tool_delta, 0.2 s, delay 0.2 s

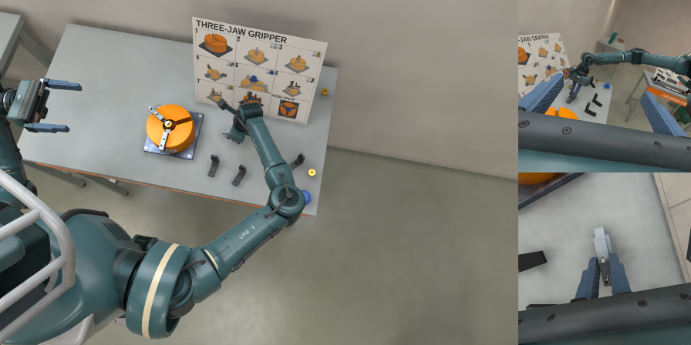R -92 1037 423, -29 95 11, 38 1 93, 16. L -475 717 362, 100 7 -5, -5 -11 -99, 110. Base. Camera 1079, -1 97 26, 100 1 0

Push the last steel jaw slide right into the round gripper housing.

R517502481503500493484 B500500500
